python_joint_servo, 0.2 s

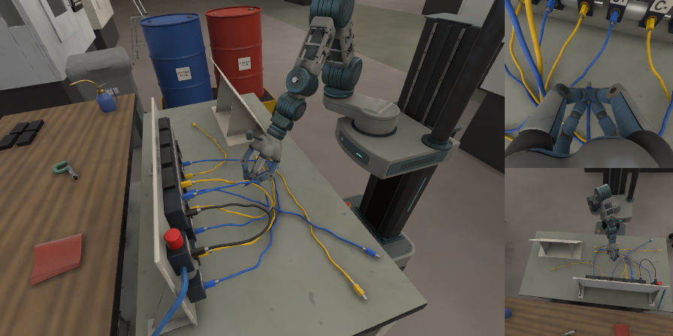R joints 64 -97 26 125 10 -9 149, 560 63 77, 60 19 -78, -32 -84 -44, 8, tips 0 -10 156, 10 0 156, 0 16 156, -18 0 157. Torso joints 582. Base. Camera 693 653 632, -18 -74 -65, -96 28 -6
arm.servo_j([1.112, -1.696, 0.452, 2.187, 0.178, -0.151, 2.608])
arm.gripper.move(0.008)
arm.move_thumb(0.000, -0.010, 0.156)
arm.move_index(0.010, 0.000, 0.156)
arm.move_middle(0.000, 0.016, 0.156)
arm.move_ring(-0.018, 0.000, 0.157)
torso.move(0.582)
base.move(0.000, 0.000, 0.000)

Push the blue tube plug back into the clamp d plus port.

arm.servo_j([1.101, -1.688, 0.462, 2.168, 0.215, -0.136, 2.655])
arm.gripper.move(0.000)
arm.move_thumb(0.000, -0.005, 0.154)
arm.move_index(0.001, 0.000, 0.151)
arm.move_middle(0.000, 0.008, 0.152)
arm.move_ring(-0.008, 0.000, 0.152)
